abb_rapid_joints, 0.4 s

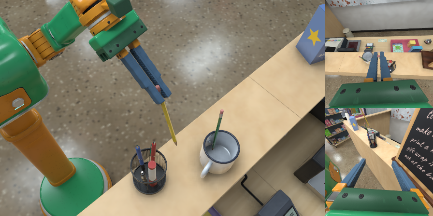R joints 70 93 -22 102 -38 80 -16, 323 -207 207, 48 77 -42, 79 -59 -18, 80. L joints 143 29 -84 55 -97 100 28, 469 223 312, 77 9 -63, 11 -99 -2, 6. Torso joints 940. Camera 679 31 753, -37 35 -86, 66 75 2
T_ROB_R: MoveAbsJ [69.9,92.5,-21.8,102.3,-37.7,80.4,-16.2], vmax, fine, tool0;
T_ROB_R: g_MoveTo 80.0;
T_ROB_L: MoveAbsJ [143.1,29.3,-84.0,55.2,-97.2,99.5,28.2], vmax, fine, tool0;
T_ROB_L: g_MoveTo 6.5;
Set_torso [940.3];

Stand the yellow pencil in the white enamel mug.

T_ROB_R: MoveAbsJ [69.9,92.6,-21.8,102.4,-37.7,80.4,-16.2], vmax, fine, tool0;
T_ROB_L: MoveAbsJ [142.6,30.6,-84.9,55.0,-98.9,98.5,28.5], vmax, fine, tool0;
T_ROB_L: g_MoveTo 0.4;
